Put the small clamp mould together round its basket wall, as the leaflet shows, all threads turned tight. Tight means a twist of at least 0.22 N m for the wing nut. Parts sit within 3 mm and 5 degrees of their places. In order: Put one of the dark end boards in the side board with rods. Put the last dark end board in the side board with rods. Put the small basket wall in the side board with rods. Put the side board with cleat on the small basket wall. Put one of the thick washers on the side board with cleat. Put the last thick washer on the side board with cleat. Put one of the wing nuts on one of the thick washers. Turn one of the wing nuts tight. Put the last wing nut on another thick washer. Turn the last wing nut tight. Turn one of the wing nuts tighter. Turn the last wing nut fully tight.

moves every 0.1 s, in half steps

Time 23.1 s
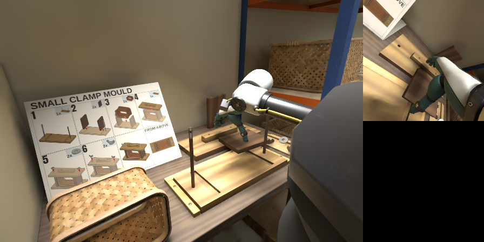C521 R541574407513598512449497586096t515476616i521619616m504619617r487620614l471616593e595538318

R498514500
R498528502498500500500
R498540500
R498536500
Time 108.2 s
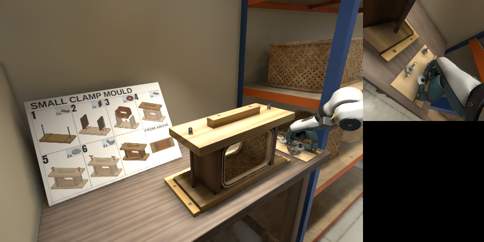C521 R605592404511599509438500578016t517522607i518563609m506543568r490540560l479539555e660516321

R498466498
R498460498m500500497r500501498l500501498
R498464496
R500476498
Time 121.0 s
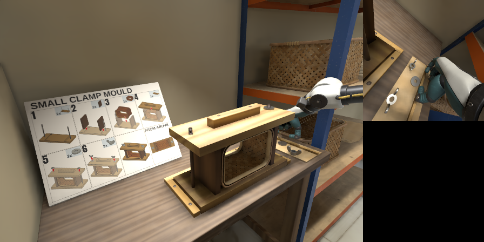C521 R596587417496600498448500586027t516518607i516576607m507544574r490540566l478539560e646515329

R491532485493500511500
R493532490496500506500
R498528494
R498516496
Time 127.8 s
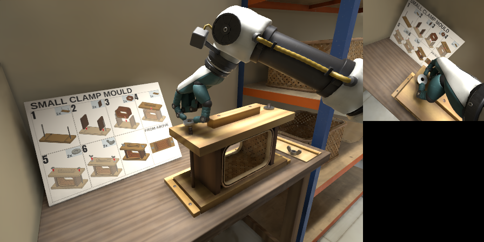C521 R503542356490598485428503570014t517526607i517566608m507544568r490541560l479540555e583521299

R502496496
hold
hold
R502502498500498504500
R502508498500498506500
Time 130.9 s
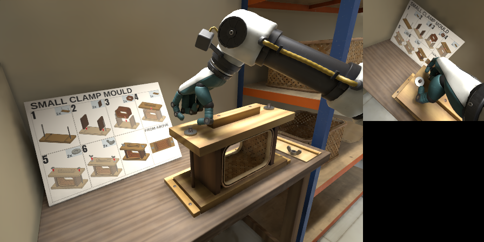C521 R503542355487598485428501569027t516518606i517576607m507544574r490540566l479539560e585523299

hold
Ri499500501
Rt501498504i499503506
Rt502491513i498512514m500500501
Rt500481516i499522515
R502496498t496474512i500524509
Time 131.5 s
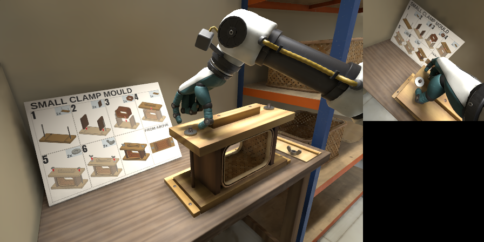C521 R503542355487598485428501569044t518508619i514590622m507544574r490540566l479539560e585523299

Rt498480504i501514502
Rt500490500i501506500
Rt501496499
hold
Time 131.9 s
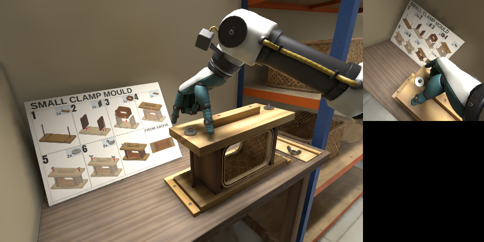C521 R504542356487598485428501569071t516489623i515605624m507544575r490540566l479539560e586523299

hold
hold
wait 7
R521484506502496500500t500505501i500490502
R543472517504494498500t500512501i500481502
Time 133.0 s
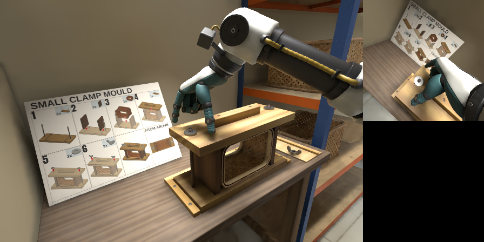C521 R505541356487598486427500568066t516491624i515600625m507544575r490540566l479539560e586523299

R573460533508490497500t500515501
R589458541508486497500t500513500i500488500
R600464553508484497500t499512500i499488500
R603472558508484495500t499513500i499488500
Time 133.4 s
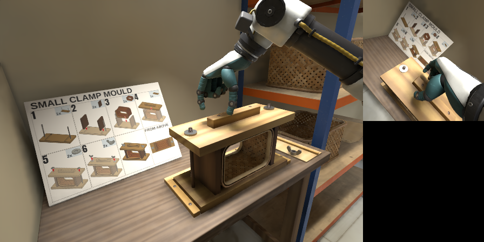C521 R522535365490599490421499561039t515508624i515581626m507544575r490540566l479539560e599525309

R603484562510484495500t500513500i500489500
R601490563510484495500t500511500i500494500
R601496565510486495500t501500500m500500499
R601496567510486495500t500504500i501492499m500500497r500500498l500501498
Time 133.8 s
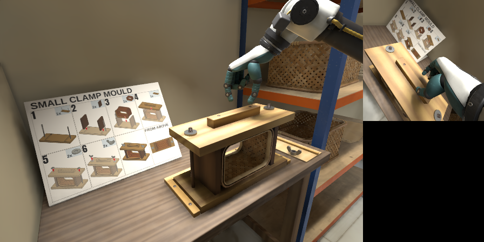C521 R541534378494600495415498553026t515517624i515573626m507544574r490540566l479539560e622520325

R599500565508486493500i500499500m499500500r499500500l501500500
R601504565508484493500i501496499m499500500r500500499
R601510563510484493500i500503500m500500502r500500501l500500501
R601516561510486493500
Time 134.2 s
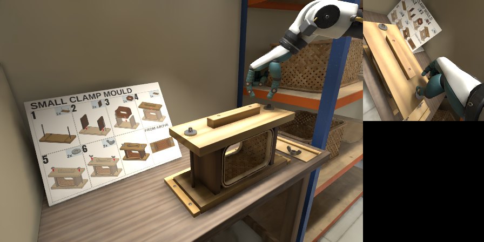C521 R561535391499600501410498544021t515521624i516570625m506544574r490540566l479539560e646506337

R601522559510486493500
R600532555509484491500
R595548543511482491500
R586566528512482493500
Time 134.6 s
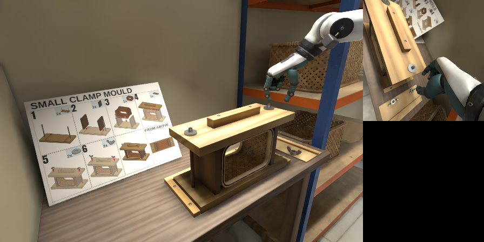C521 R579543401503600507406501534021t515521624i516572625m506544575r490540566l478539560e663485342

R577584508512482493500
R566596491512480495500
R550602474512480497500
R539606463512480499500
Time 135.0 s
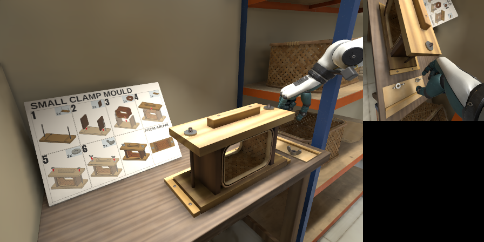C521 R591562400505599515402501522021t515521624i516572625m506544575r490540566l478539560e668482340

R527600458510482499500
R517586463510486499500
R508564477506490500500
R501544488
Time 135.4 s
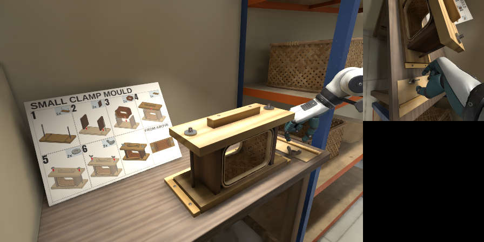C521 R595578395503598521401500513021t515521624i516572625m506544575r490540566l478539560e670497332

R498520496
hold
hold
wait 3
R498496500
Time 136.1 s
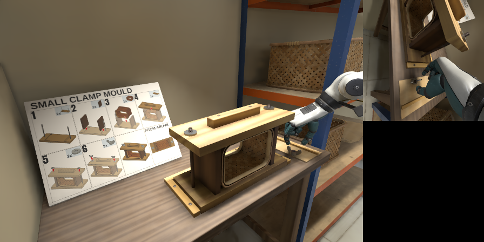C521 R595580395503598521401500513021t515521624i516572625m506544575r490540566l478539560e668500330

R498496500502500500500
hold
hold
hold
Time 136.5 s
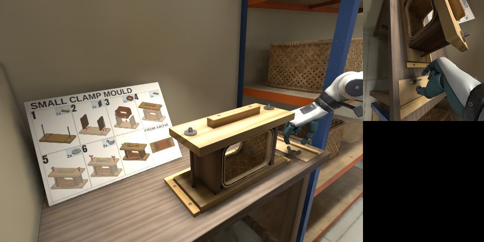C521 R594579395503598521401500513021t515521624i516572625m506544575r490540566l478539560e668500330

R498512498
R498528500498500500500
R498538498
R498534498
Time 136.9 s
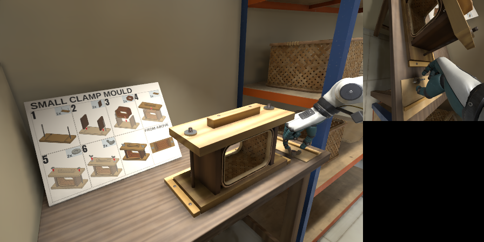C521 R594584395503598520401500513021t515521624i516572625m506544575r490540566l478539560e666505328

R500528498
R500520498
R498510498
hold
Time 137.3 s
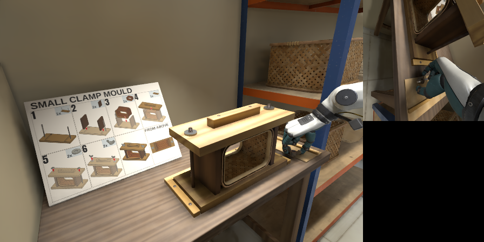C521 R594589395503598520401500513021t515521624i516572625m506544575r490540566l478539560e663509327

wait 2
Rt500505500i500496500
hold
Rt500505500
Rt500505500i499496500
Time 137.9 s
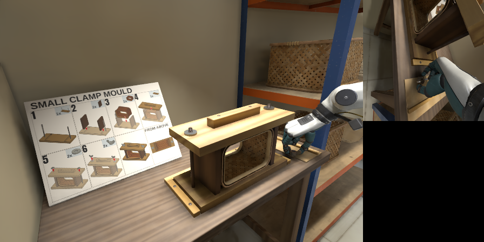C521 R594589395503598520401500513016t515525624i516569625m506544575r490540566l478539560e663509326

hold
Rt500505500i500496500
Rt500505500i500496500
Rt500505500i500496500
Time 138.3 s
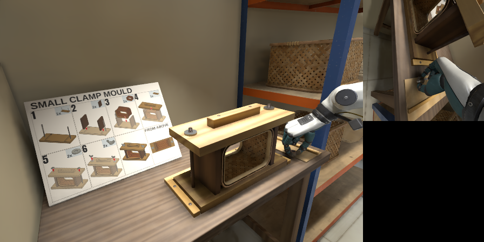C521 R594589395503598520401500513010t515529625i515565625m506544575r490540566l478539560e663509326

Rt500501500i500498500
Rt501505498i501495498m500500499
Rt501511497i501490497m500500497r500500497l501500497
Rt502513496i502489496
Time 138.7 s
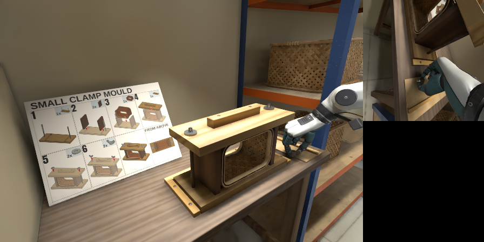C521 R594589395503598520401500513007t515531624i515562625m506544573r490540564l479539558e663509326

Rt501508498i501494499m500500497r500500497
R500496498t501505499i501495499m500500497r500500497l501500498
R500492498t500505499m500500497l500500498
R500486498m500500497r500500497l500500498
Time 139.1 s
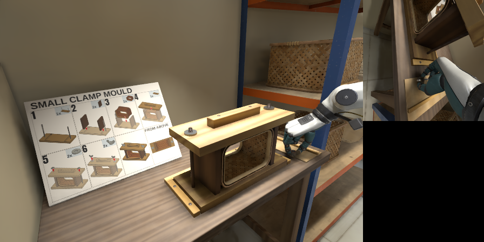C521 R594589395503598520401500513007t516532624i516563625m507544570r490540561l479539556e663509327

R498476498m500500497l500501498
R498466496
R500464496m500500497r500501499l500501499
R500466498
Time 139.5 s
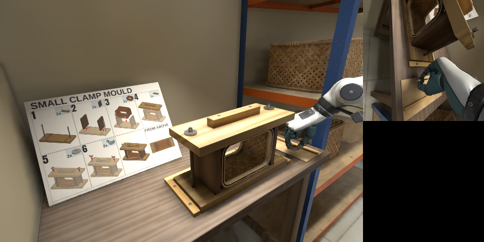C521 R594584395503598521401500513007t515532624i516563625m507544566r490540559l479540554e666505328

R500478498
R498486498r500501499l500500499
hold
hold
hold
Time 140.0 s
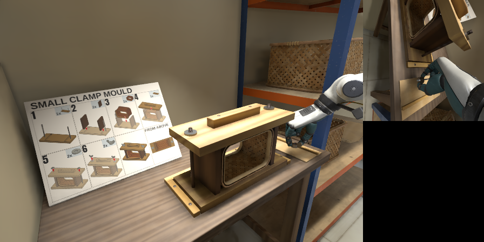C521 R594581395503598520401500513007t515532624i516563625m507544565r490541558l478541553e667503330

R498474500500498498500
R498446506502494496500
R495414516503488490500
R492400525503482486500
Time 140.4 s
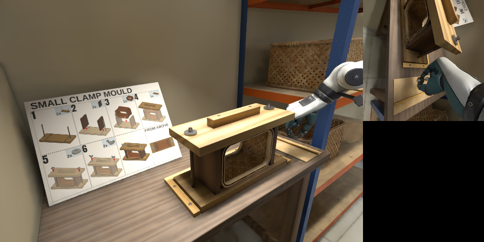C521 R594571397506597522400504508007t515532624i516563625m507544565r490541558l478541553e669494334

R484388529503476486500
R478388526501472488500
R465390517499468492500
R458400503498464498500
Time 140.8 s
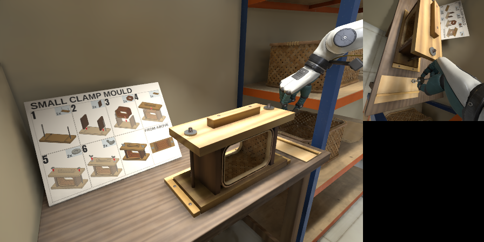C521 R589551402508597524401511489007t515532624i516563625m507544565r490541558l478541553e666479343

R453416491496460504500
R453430483494460506500
R450442480492460507500
R452450478494460506500
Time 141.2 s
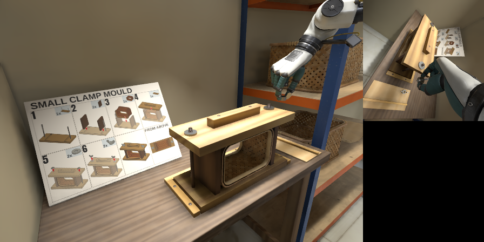C521 R580538400498598521407506464007t515532624i516563625m507544565r490541558l478541553e660483344

R452456476495460508500
R456462477497462508500
R460472477496462506500
R464482479496462506500
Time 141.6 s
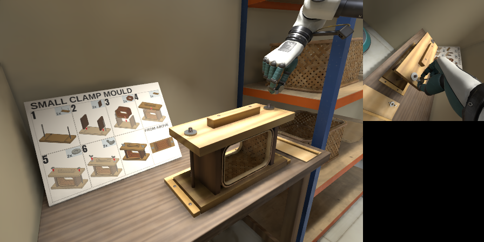C521 R572533396488598517419501441007t515532624i516563625m507544565r490541558l478541553e649491345

R473498482496466504500
R479510488498472504500
R489522491498482502500
R496526494
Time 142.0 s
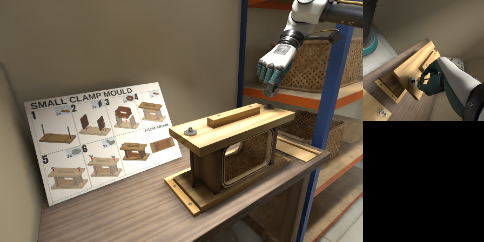C521 R568535394483598513430498428007t515532624i516563625m507544565r490541558l478541553e638496344

R502518496500498500500
hold
hold
hold
hold
